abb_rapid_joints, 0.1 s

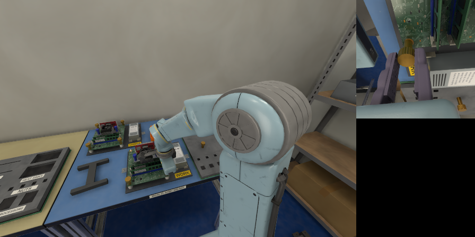R joints 2 7 22 126 -18 56 91, 392 111 47, 0 0 -100, 100 10 0, 22. Torso joints 386. Camera 26 160 526, 82 -23 -53, -28 -96 0
MoveAbsJ [1.6,6.8,21.7,125.6,-18.0,56.1,91.5], vmax, fine, tool0;
g_MoveTo 21.6;
Set_torso [385.8];

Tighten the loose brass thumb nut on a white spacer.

MoveAbsJ [-0.7,6.4,18.3,126.0,-17.3,55.8,116.2], vmax, fine, tool0;
g_MoveTo 15.9;
